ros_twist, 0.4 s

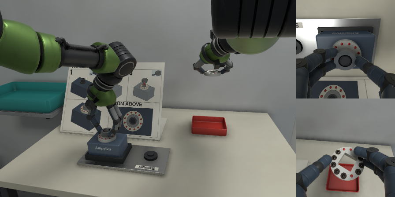R 765 -228 245, 80 1 -60, 11 -99 12, 44, tips 0 -32 145, 12 22 145, -12 37 147. L 534 96 100, -1 -1 -100, 10 99 -1, 27, tips 0 23 145, 12 -21 146, -12 -21 146. Base. Camera -17 -187 419, 91 23 -34, 23 -97 -5

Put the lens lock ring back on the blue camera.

right_twist: {linear: {x: 0.000, y: 0.000, z: 0.000}, angular: {x: 0.00, y: 0.00, z: 0.00}}
right_gripper: {position: 0.029}
right_thumb: {thumb_x: 0.000, thumb_y: 0.000, thumb_z: 0.000}
right_index: {index_x: 0.000, index_y: 0.000, index_z: 0.000}
right_middle: {middle_x: 0.000, middle_y: 0.000, middle_z: 0.000}
left_twist: {linear: {x: 0.001, y: -0.003, z: 0.000}, angular: {x: 0.00, y: 0.00, z: -2.00}}
left_gripper: {position: 0.012}
left_thumb: {thumb_x: 0.000, thumb_y: 0.000, thumb_z: 0.000}
left_index: {index_x: 0.000, index_y: 0.000, index_z: 0.000}
left_middle: {middle_x: 0.000, middle_y: 0.000, middle_z: 0.000}
cmd_vel: {linear: {x: 0.000, y: 0.000}, angular: {z: 0.000}}
